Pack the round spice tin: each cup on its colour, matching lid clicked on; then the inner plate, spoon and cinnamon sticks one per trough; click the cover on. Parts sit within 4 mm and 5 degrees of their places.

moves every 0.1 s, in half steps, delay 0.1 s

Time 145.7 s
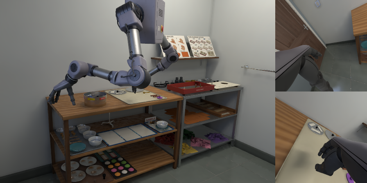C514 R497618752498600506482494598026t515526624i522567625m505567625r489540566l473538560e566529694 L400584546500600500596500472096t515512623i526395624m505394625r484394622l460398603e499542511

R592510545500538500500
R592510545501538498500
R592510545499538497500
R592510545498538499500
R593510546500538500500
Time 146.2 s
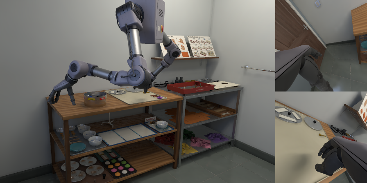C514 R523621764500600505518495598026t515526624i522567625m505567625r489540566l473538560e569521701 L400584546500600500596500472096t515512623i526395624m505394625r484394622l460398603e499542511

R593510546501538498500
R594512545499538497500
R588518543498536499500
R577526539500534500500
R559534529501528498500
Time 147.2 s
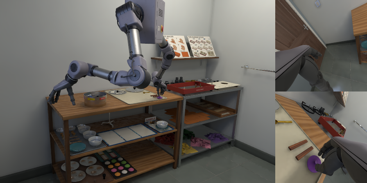C514 R557631781503600503564496577026t515526624i522567625m505567625r489540566l473538560e560527705 L400584546500600500596500472096t515512623i526395624m505394625r484394622l460398603e499542511

R497508501501500498500t500501500i500499500m500499500
R496518500t500505500i500495500m500495500
R496522500
R498520499t500504500i500495500m500495500
R500512500t500504500i500495500m500495500
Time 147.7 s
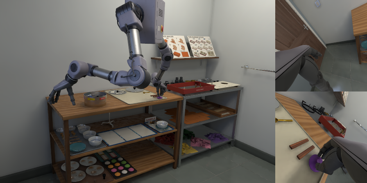C514 R557634781503600503564496577019t515530624i522563625m505564625r489540566l473538560e556530704 L400584546500600500596500472096t515512623i526395624m505394625r484394622l460398603e499542511

Rt500504500i500495500m500495500
Rt500504500i500495500m500495500
Rt500499500i500498500m500495500
R498496499i500500499m500495500
R492476498500496500500t501506499i500496499m500498499
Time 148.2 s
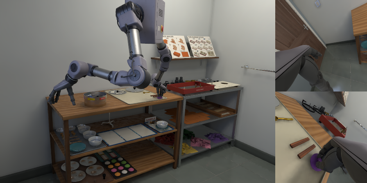C514 R557635782503600503564495576010t515533625i521558626m505557626r489540566l473538560e554532703 L400584546500600500596500472096t515512623i526395624m505394625r484394622l460398603e499542511

R482456495500492500500t502518495i499491498m500496497r500500498l500500498
R458446485500486500500t502525491i499488496m500493495r500500497
R429450471500480500500t502524490i499486494m500490494r500500497l500500497
R409466462500478500500t503525489i499484493m500489494r500500497
R401480460499476502500t504526489m500488494r500500497l500500498
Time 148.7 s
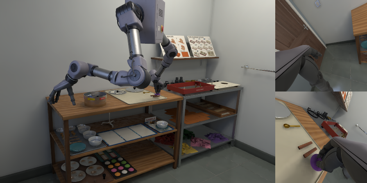C514 R547625778503600504556495583006t514536624i521557626m505555625r489540563l473538558e565521706 L400584546500600500596500472096t515512623i526395624m505394625r484394622l460398603e499542511

R395486458497474501500r500500497l500500498
R398488460500476500500r500501497l500500498
R396488459500476500500
R397488458500476500500t503519493i499488495m500492496r500501498l500501498
R398488460499476502500t503518493r500501498l500501498
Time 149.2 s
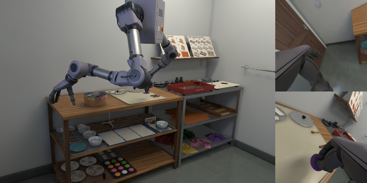C514 R519620767502600504536495593005t514536624i521557626m505555625r488541558l473538554e564525702 L400584546500600500596500472096t515512623i526395624m505394625r484394622l460398603e499542511

R396488461499476502500l500501498
R395486458500476500500m500493496r500501499l500501498
R399486459500476500500r500501499
R396488459499474502500l500501499
R398488460499476502500
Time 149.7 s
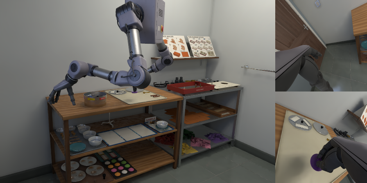C514 R492616755501600505514495599006t515536624i521557625m505555625r488542556l472539551e555537693 L400584546500600500596500472096t515512623i526395624m505394625r484394622l460398603e500542511

R396488459500476500500t503520492i499487495m500492496
R396488459500476500500
R398486460500476500500
R396486459500476500500t503519493
R399488459499476502500
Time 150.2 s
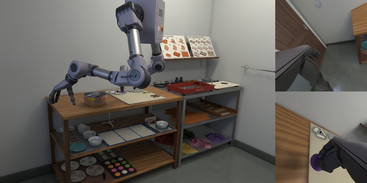C514 R463613744501600505491495599006t515536624i521557625m505555625r488543556l472540551e538548682 L400584546500600500596500472096t515512623i526395624m505394625r484394622l460398603e500542511

R397488458499474502500
R400486461500476500500
R398486460500476500500
R396486459499476502500
R399488459499476502500
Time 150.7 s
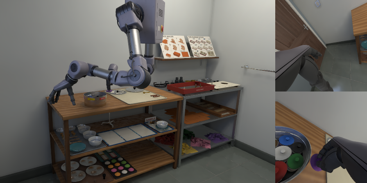C514 R435609733500600505468496595006t515536624i521557625m505555625r488543556l472540551e517554672 L400584546500600500596500472096t515512623i526395624m505394625r484394622l460398603e500542511

R398488460502476501500
R398488460502476501500
R401494460499476502500t503521492i499486494
R410502465499478502500t503522491i499485494
R432516473500482500500t503525489i499484493m500490495
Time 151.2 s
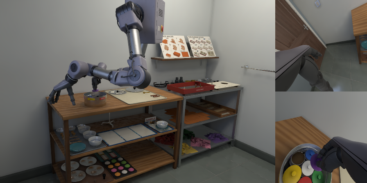C514 R408606722498600505448495585006t515536624i521557625m505555625r488543556l472540551e495552665 L400584546500600500596500472096t515512623i526395624m505394625r484394622l460398603e500542511

R455526481500488500500t503526489i499483493
R478520490499494502500
hold
hold
hold
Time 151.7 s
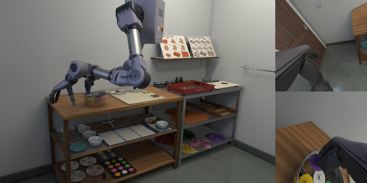C514 R396610717497600504439495579005t514536624i521557625m505555625r488543556l472540551e486549664 L400584546500600500596500472096t515512623i526395624m505394625r484394622l460398603e499542511

hold
hold
R502532501501500505500
R502560501501500510500
R503556499
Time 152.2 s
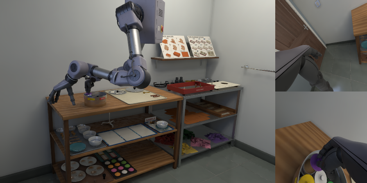C514 R397615717495600505440493579005t514536624i521557625m505555625r488543556l472540551e487549664 L400584546500600500596500472096t515512623i526395624m505394625r484394622l460398603e499542511

R500538500
R497528498
R495522497
R495518497
R498514499
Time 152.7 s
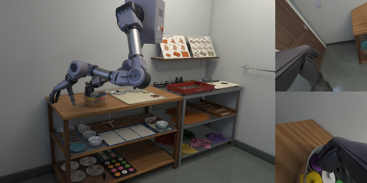C514 R396624717493600505440492579005t514536624i521557625m505555625r488543556l472540551e484548666 L400584546500600500596500472096t515512623i526395624m505394625r484394622l460398603e499542511

R503518499
R506520497
R512526495
R516534493
R518534492t504526489i499485494m500488494
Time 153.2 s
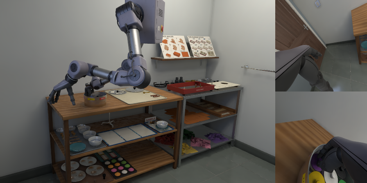C514 R396626717492600505440491579005t514536624i521557625m505555625r488543556l472540551e483548667 L400584546500600500596500472096t515512623i526395624m505394625r484394622l460398603e500542511

R516532493
R509516496
R503500499
R500486500
R500478500
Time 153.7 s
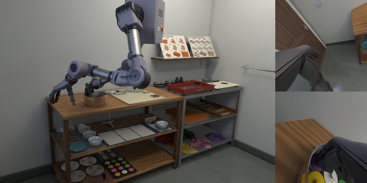C514 R396626717493600504440492579005t514536624i521557625m505555625r488543556l472540551e483548667 L400585546500600500596500472096t515512623i526395624m505394625r484394622l460398603e499542511

R499480502t503519493i499489496m500492496
Rt503518493
hold
Rt502520493
R500502500t502516494i499490496m500493496
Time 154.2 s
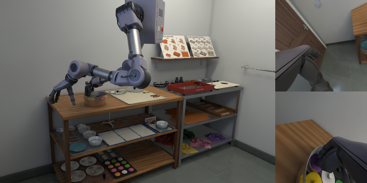C514 R396623717493600505440492579006t515536624i521558626m505555625r488543556l472540551e484548666 L400584546500600500596500472096t515512623i526395624m505394625r484394622l460398603e499542511

R500508500t501506498i500497499m500498499
R500514500t500499500i500501500m500501500
R500514500
R500510500
hold
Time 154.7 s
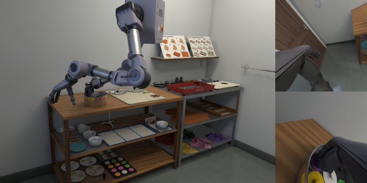C514 R396626717493600505440492579009t515534624i522559626m505557625r488543556l472540551e483548667 L400584546500600500596500472096t515512623i526395624m505394625r484394622l460398603e499542511

R499500502t500498500i500502500m500502500
R500498500t500494500i501507500m500508500r500499502l500499502
R500494500t500494500m500509500r500499505l500499504
R501482498t500497500i500503499m500505500r500497506l501498505
R500464500r500498506l500498505
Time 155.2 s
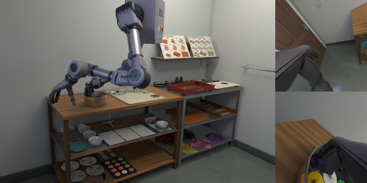C514 R396625717493600505440492579022t515528624i522565626m505564625r488541559l473539554e483548667 L400584546500600500596500472096t515512623i526395624m505394625r484394622l460398603e499542511

R500446500t500501500i500499500r500499505l500499504
R500432500l500500503
R500428500r500500502
R500432500
R500444500
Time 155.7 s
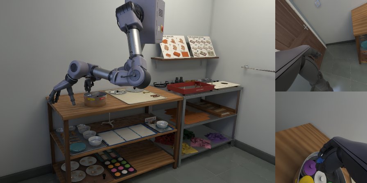C514 R396609717493600505440492579021t515529624i522565625m505565625r489540565l473538559e488550664 L400584546500600500596500472096t515512623i526395624m505394625r484394622l460398603e499542511

R500460500
R500480500
hold
hold
B500499500
B504495501
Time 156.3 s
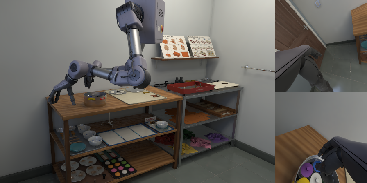C514 R396601717493600505440492579021t515529624i522565625m505565625r489540566l473538559e489550663 L400584546500600500596500472096t515512623i526395624m505394625r484394622l460398603e499542511

B511487504
B519477506
B526468508
B533461510
B538455511
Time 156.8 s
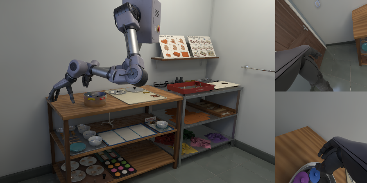C514 R388602728493600505438492578021t515529624i522565625m505565625r489540566l473538559e483550673 L396584556500600500596500474096t515512623i526395624m505394625r484394622l460398603e496542521

B540452512
B541451512
B542451513
B539453512
B535458511
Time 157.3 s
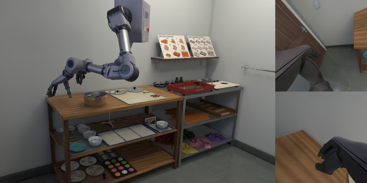C514 R368601754492600504435492575021t515529624i522565625m505565625r489540566l473538559e466550703 L383584583500600500598500478096t515512623i526395624m505394625r484394622l460398603e486542552

B531463509
B525471507
B517479505
B509489503
hold
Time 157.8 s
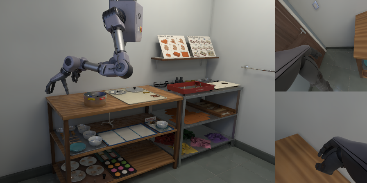C514 R355601770492600504432492573021t515529624i522565625m505565625r489540566l473538559e453550723 L375584599500600500598500481096t515512623i526395624m505394625r484394622l460398603e478542573

hold
hold
hold
hold
hold
R517504510500508500500t500496500i500504500m500503500
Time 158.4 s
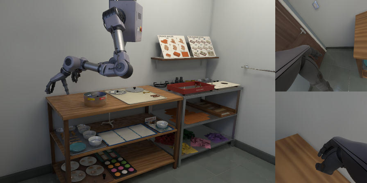C514 R355601769492600504432492573021t515529624i522565625m505565625r489540566l473538559e453550724 L375584599500600500598500481096t515512623i526395624m505394625r484394622l460398603e478542574

R537510524500518500500m500504500
R556514534500528500500
R567516540499534497500
R572518543499536497500
R573520546500536500500
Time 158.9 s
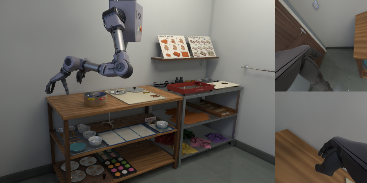C514 R366604776494600505448493585028t515525624i522568625m505568625r489540566l473538559e459552726 L375584599500600500598500481096t515512623i526395624m505394625r484394622l460398603e478542574

R573520546500538500500
R573518546499538497500
R574518544499538497500
R577518546499538497500
R575518545499538497500
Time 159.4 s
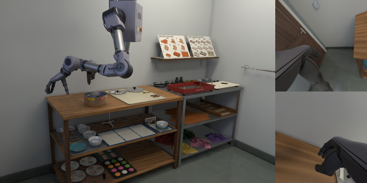C514 R386609788496600506480494598028t515525624i522568625m505569625r489540566l473538559e469553733 L375584599500600500598500481096t515512623i526395624m505394625r484394622l460398603e478542574

R574520547499538497500
R573518546500538500500
R575518545500538500500
R573518546499536497500
R574520547499536497500
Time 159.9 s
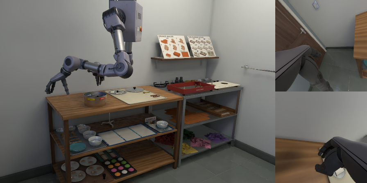C514 R407614801499600506516494599028t515525624i522568625m505569625r489540566l473538559e478552742 L375584599500600500598500481096t515512623i526395624m505394625r484394622l460398603e478542574

R573518546498538499500
R574518544498538499500
R574518547498538499500
R574518547498536499500
R574518547498538499500
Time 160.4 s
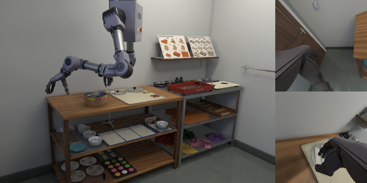C514 R427619814501600504549496587028t515525624i522568625m505569625r489540566l473538559e484549752 L375584599500600500598500481096t515512623i526395624m505394625r484394622l460398603e478542574

R572518543500536500500
R567526540500534500500
R560536536498534499500
R542538526498528499500
R527534518500520500500
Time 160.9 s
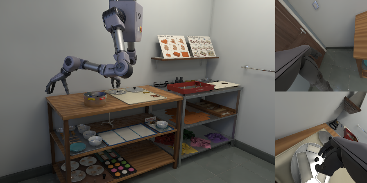C514 R446626825502600502576497565028t515525624i522568625m505569625r489540566l473538559e485545761 L376584599500600500598500481096t515512623i526395624m505394625r484394622l460398603e478542574

R514520508500512500500
hold
R500500500501500498500
hold
hold
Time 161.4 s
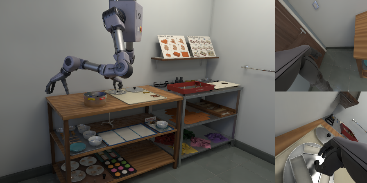C514 R450631828503600502582497557028t515525624i522568625m505569625r489540566l473538559e481545762 L375584599500600500598500481096t515512623i526395624m505394625r484394622l460398603e478542574

hold
hold
R500508500t500503500i500497500m500497500
R498518499t501506499i500497499m500498499
R498522499t500501500i500498500m500500501
R498520499t500503500i500497500m500498500
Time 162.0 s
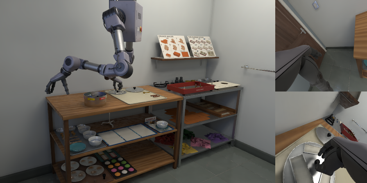C514 R450633828503600502582496557024t515528624i522566625m505567625r489540566l473538559e479545762 L375584599500600500598500481096t515512623i526395624m505394625r484394622l460398603e478542574

Rm500496501
R500504500t501510497i500495498m500495498r500500499l500500499
Rt500499500i500499500m500499500r500500501l500500501
Ri500497501m500498501r500500501
Rt500495502i500503501m500497501l500500501
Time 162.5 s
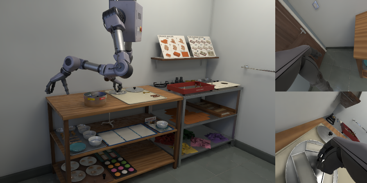C514 R450636828503600502582496558014t515533623i522562624m505563624r489540565l473538559e476546761 L375584599500600500598500481096t515512623i526395624m505394625r484394622l460398603e478542574

Rm500495500
Rm500494500
Rm500494500
Rm500494500
Rt500504499i500498500m500498499
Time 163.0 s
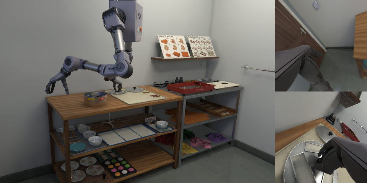C514 R450636828503600502582496558018t515528625i522565625m505557626r489540566l473538560e476546761 L375584599500600500598500481096t515512623i526395624m505394625r484394622l460398603e478542574

Rt501516495i499493498m500494496r500501498l500500498
Rt501519494i499492497m500493495r500500497
Rt501515495r500500497l500500497
Rt501515495i499492497m500492496r500500497
Rt501517494i499489497m500491496r500500497l500500498
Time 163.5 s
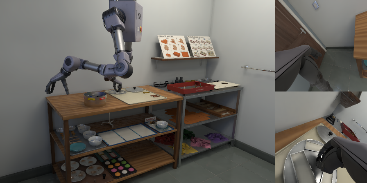C514 R450636828503600502582496558008t516535623i522562624m505553624r489540564l473538558e476546761 L375584599500600500598500481096t515512623i526395624m505394625r484394622l460398603e478542574

Rt502519493r500500497l500500498
Ri499487496r500500497l500500498
Rt501519493i499485495m500495498r500501497l500500498
R500486500t501519493m500497499r500501497l500501498
R499462497500498500500
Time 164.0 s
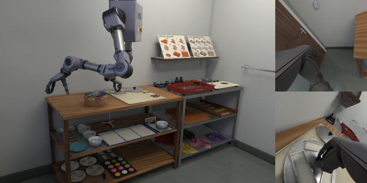C514 R450636828503600502582496558004t516536623i522563625m505548622r489540559l473538555e476546761 L375584599500600500598500481096t515512623i526395624m505394625r484394622l460398603e478542574

R499452495500490500500t502520492i499483494m500496499r500501498l500501498
R496456491500478500500t502521491i498482493l500501498
R493464484500468500500t503524490i498479492m500495498r500502499
R490468478500462500500t504527488i498478491m500494497l500501499
R487472474500460500500t504528487i498477491
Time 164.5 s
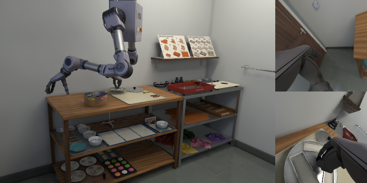C514 R449625825503600503572496569002t515538623i522563625m505547623r488542556l472539552e490545762 L375584599500600500598500481096t515512623i526395624m505394625r484394622l460398603e478542574

R485476471498460499500t504529486i498475490m500494497
R485482466497462501500
R483488465499462502500
R483492465500462500500t505528487m500490493
R481492464500462500500
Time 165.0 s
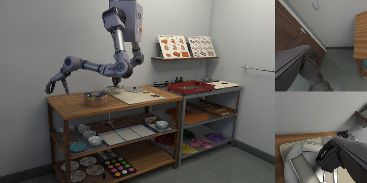C514 R445620817502600503542496590001t514539623i522563626m505546623r488543556l472540551e502544758 L375584599500600500598500481096t515512623i526395624m505394625r484394622l460398603e478542574

R484492463500462500500
R484492463500460500500
R483492465499460502500
R481492464499462502500
R484492463499462502500
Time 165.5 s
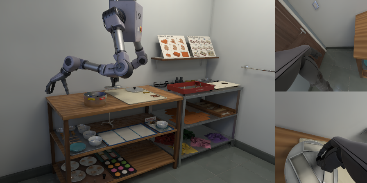C514 R440617807501600504507496600000t515538623i522563626m505543621r488543556l472540551e510543752 L375584599500600500598500481096t515512623i526395624m505394625r484394622l460398603e478542574

R484492463500462500500
R484490463500462500500
R482490462499462502500
R483492465499462502500
R483492465500460500500t505528487i498474489m500492495
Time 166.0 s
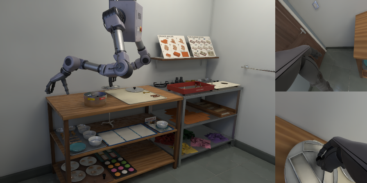C514 R435615797500600503471497596000t515538623i522563626m505543621r488543556l472540551e517542747 L375584599500600500598500481096t515512623i526395624m505394625r484394622l460398603e478542574

R483492465500462500500
R483492465499462502500
R483492465499462502500
R483490465500462500500
R484490463500462500500
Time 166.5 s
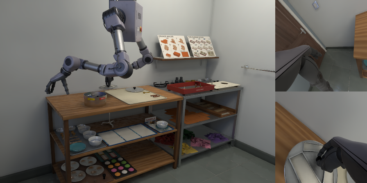C514 R431613787498600503438496579000t515538623i522563626m505543621r488543556l472540551e522540745 L375584599500600500598500481096t515512623i526395624m505394625r484394622l460398603e478542574

R481490464499462502500
R483492465499462502500
R483492465500462500500
R484492463498462499500
R484490463498460499500
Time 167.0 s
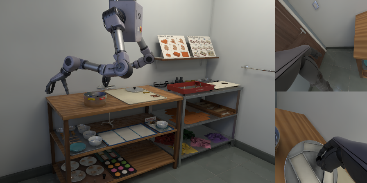C514 R426611777497600503415496552000t515538623i522563626m505543621r488543556l472540551e524540743 L375584599500600500598500481096t515512623i526395624m505394625r484394622l460398603e478542574

R483490465500460500500
R483492465500462500500
R481492464499462502500
R483490465497462501500i498473488
R483490465498460499500
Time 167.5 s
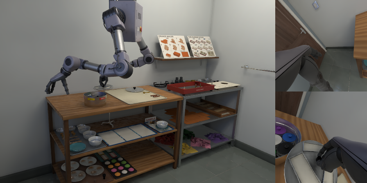C514 R421609767496600501402496518000t515538623i522563626m505543621r488543556l472540551e523540743 L375584599500600500598500481096t515512623i526395624m505394625r484394622l460398603e478542574

R481490464500460500500
R483492465500462500500
R483492465500462500500
R483490465500460500500
R483490465498462499500
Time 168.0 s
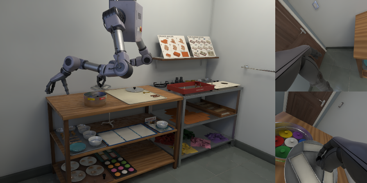C514 R417607757496600500402496481000t515538623i522563626m505542621r488543556l472540551e519542745 L375584599500600500598500481096t515512623i526395624m505394625r484394622l460398603e478542574

R483490465498462499500t506528488
R481492464498462499500
R481492464500460500500
R483492465500460500500
R481490464498462499500
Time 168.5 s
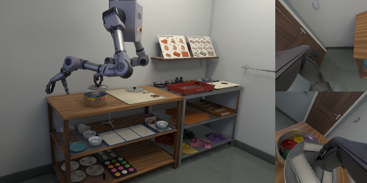C514 R412604747497600499415496447000t515538624i522563626m505542621r488543556l472540551e511546745 L375584599500600500598500481096t515512623i526395624m505394625r484394622l460398603e478542574

R481490464498462499500
R481490464500462500500
R483492465500462500500
R481492464498462499500
R481494464498462499500
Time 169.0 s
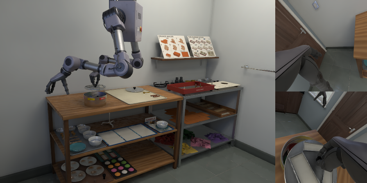C514 R408602737497600498440496420000t515538624i522563626m505542621r488543556l472540551e499551740 L375584599500600500598500481096t515512623i526395624m505394625r484394622l460398603e478542574

R483498465500464500500
R486502469500466500500
R487508474500470500500
R488512477500474500500
R490514481501476498500
